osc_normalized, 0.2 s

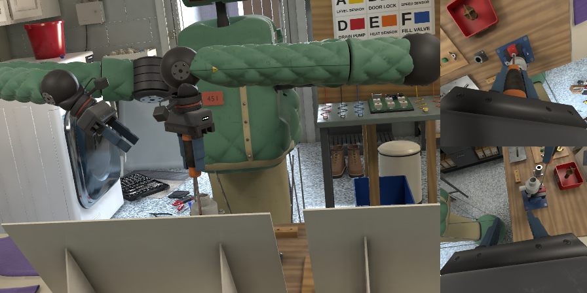R 553 -191 243, 0 71 -71, 100 0 0, 55. L 682 -11 217, 0 -1 -100, -63 -78 0, 29. Camera 1869 259 584, -95 -17 -27, -14 98 -12

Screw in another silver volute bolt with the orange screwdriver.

[0.000, 0.000, 0.000, 0.000, 0.000, 0.000, 0.00, 0.000, -0.001, 0.000, 0.005, -0.002, -0.644, 1.00]
